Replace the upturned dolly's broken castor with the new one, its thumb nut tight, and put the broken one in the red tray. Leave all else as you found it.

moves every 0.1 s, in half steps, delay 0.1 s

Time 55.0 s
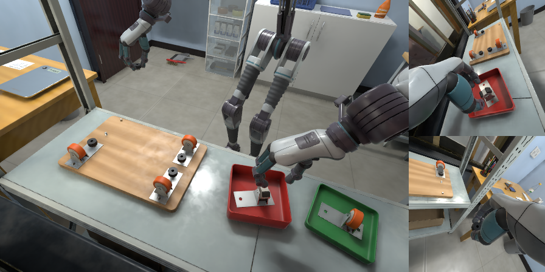C543 R433606461500600500414500449019t522538653i533579654m509576654e420502574 L555609326500600499600500499048t522476653i534408655m509408655e679529373

L599488462503538499500
L605498460501538498500e519476506
Rt500509498i500495499m500495498 L605502460501538498500e514480503
Rt500510498 L603506459501538498500
L601516463503538499500
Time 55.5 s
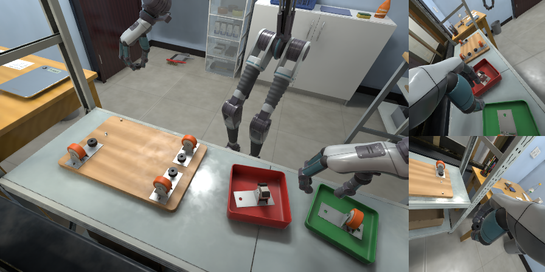C543 R433606461500600500414500449018t522538653i533578654m509576654e420502574 L581606316500600499594500466048t522477653i534408655m509408655e685524375

L590530466501536498500
Rt500507498i499497499m500496499 L574544470501532498500
Rt500505499i499498499m500497499 L547546481501522498500
Rt500503499i499499499m500498499 L526536490501512498500
Rt500502499 L513522498
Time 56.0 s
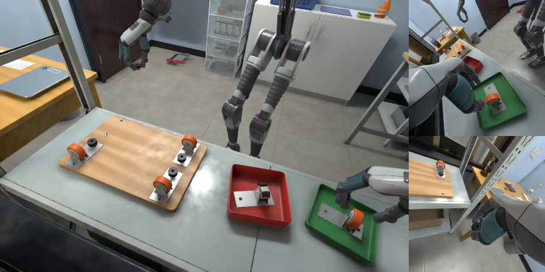C543 R433606461500600500414500449019t521538653i534579654m509576654e420502574 L599614309499600500582501443048t522477653i534408655m509408655e682528374

Ri500499500 L504508500
Rt500506499i500497500m500497499
Rt501511497i499495499m500495498
Rt501512497m500494498
Rt500510497m500495498
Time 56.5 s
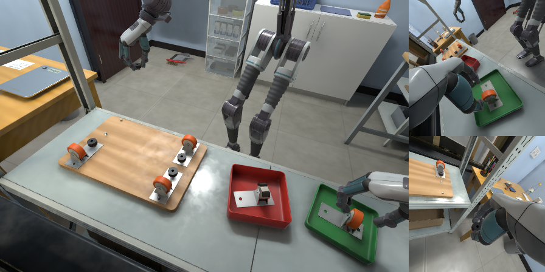C543 R433606461500600500414500449018t522538653i533579654m509576654e420502574 L600616309500600500581500442048t522477653i534408655m509408655e682529374

Rt500508498i499496499 L505504503
L516510512
Rm500496499 L522526514
L518544512
L509554508e495514502
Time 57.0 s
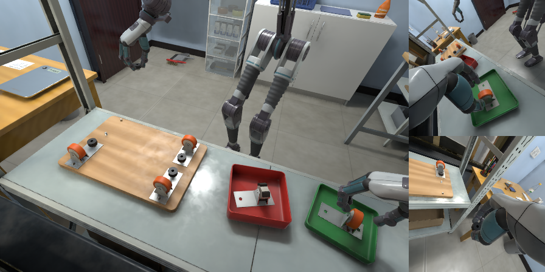C543 R433606461500600500414500449019t522538653i533579654m509576654e420502574 L603620311500600500581500442048t522477653i534408655m509408655e684529376

Rt500507498 L503552502
Ri500497499 L499540497t500497500i500503500m500503499
Rt500506498 L499528502t500490499i500505499m500506498
L500512500t500499500i500501500m500502500
Rt500508498i499496499 Lt500499500i500502500m500503500
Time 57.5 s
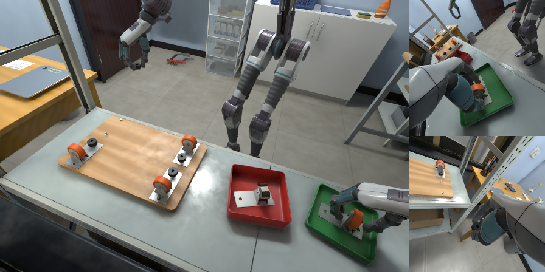C543 R433606461500600500414500449019t522538653i534579654m509576654e420502574 L604630312500600500581501442039t522471653i534411654m509412653e681533375

Rt501512497i499495498m500494497 Lt500498501i500505501m500505501
Rt501514496i499494498m500493497 Lt500492500i500509500m500509500
Ri499493498 Lt500490500i500511500m500510500
Rt501516496m500492497 Lt500494500i500506500m500505500
Rt501517495i498492498 Lt500495499i499503499m499503499
